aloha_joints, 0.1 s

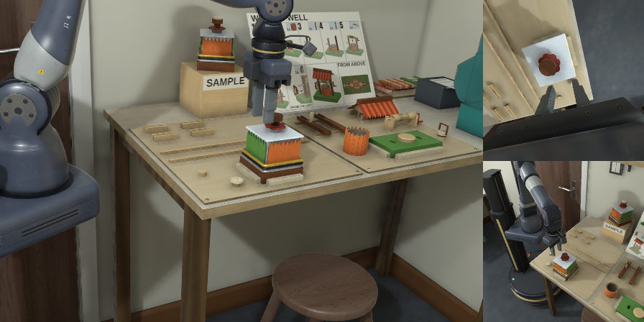R joints 47 29 77 0 74 158, 382 -338 144, 0 0 -100, -41 -91 0, 35. Torso joints 444. Base. Camera -542 -953 507, 75 53 -39, 60 -79 7
[0.812, 0.505, 1.338, 0.003, 1.295, 2.757, 0.32, 0.444, 0.000, 0.000, 0.000]

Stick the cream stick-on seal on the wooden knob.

[0.856, 0.498, 1.483, -0.002, 1.165, 2.661, 0.32, 0.444, 0.000, 0.000, 0.000]
